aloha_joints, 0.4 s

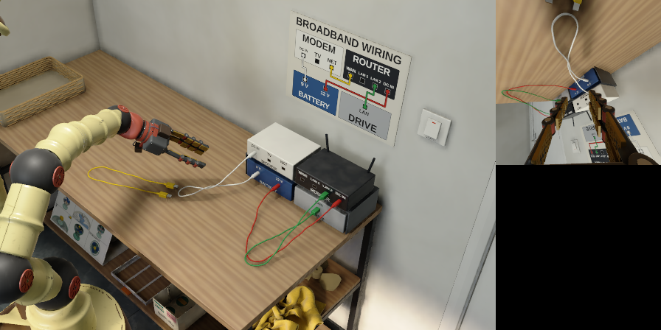R joints -50 -37 85 65 -61 58 115, 542 287 172, 78 -23 -58, 44 86 25, 46. Torso joints 26. Camera 24 -1048 1277, 36 69 -62, 89 -45 0
[-0.870, -0.652, 1.480, 1.138, -1.072, 1.011, 2.005, 0.35, 0.026]

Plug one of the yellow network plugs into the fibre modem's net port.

[-1.036, -0.333, 1.376, 0.904, -0.850, 1.301, 2.135, 0.35, 0.027]
